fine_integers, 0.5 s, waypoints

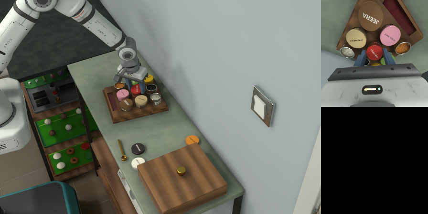R 617 -1 66, 12 10 -99, -68 73 -1, 49. Base. Camera 319 -1281 1186, 22 70 -68, 94 -33 -4
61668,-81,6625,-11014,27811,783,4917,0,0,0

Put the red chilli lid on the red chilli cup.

61593,-118,5763,-11008,27802,790,3735,3,0,0
